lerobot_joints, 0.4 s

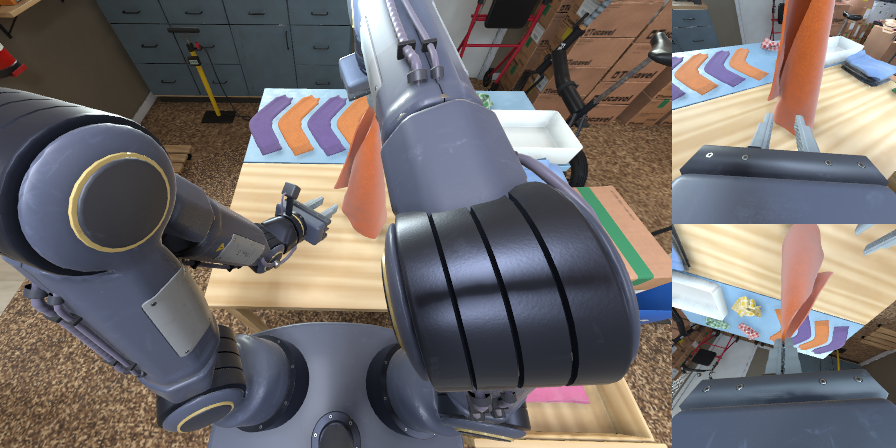R joints -82 43 -80 77 14 65 168, 519 -56 1228, 52 -7 -85, -27 93 -25, 2. L joints -60 29 -46 144 158 44 -170, 423 38 1014, 76 -48 -44, -53 -85 0, 31. Torso joints 527. Base. Camera 42 2 1527, 54 2 -84, 3 -100 0
{"right_j1.pos": -81.9, "right_j2.pos": 42.6, "right_j3.pos": -80.1, "right_j4.pos": 77.1, "right_j5.pos": 13.5, "right_j6.pos": 64.6, "right_j7.pos": 168.0, "right_grip.pos": 2, "left_j1.pos": -59.8, "left_j2.pos": 29.0, "left_j3.pos": -46.3, "left_j4.pos": 143.9, "left_j5.pos": 158.3, "left_j6.pos": 44.3, "left_j7.pos": -170.0, "left_grip.pos": 28, "t1.pos": 527.2, "forward.pos": 0.0, "left.pos": 0.0, "turn_left.pos": 0.0}

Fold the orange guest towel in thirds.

{"right_j1.pos": -81.9, "right_j2.pos": 42.6, "right_j3.pos": -80.1, "right_j4.pos": 77.1, "right_j5.pos": 13.6, "right_j6.pos": 64.6, "right_j7.pos": 168.0, "right_grip.pos": 0, "left_j1.pos": -59.9, "left_j2.pos": 29.3, "left_j3.pos": -46.6, "left_j4.pos": 143.9, "left_j5.pos": 158.1, "left_j6.pos": 44.7, "left_j7.pos": -169.5, "left_grip.pos": 28, "t1.pos": 527.5, "forward.pos": 0.1, "left.pos": 0.0, "turn_left.pos": 0.0}
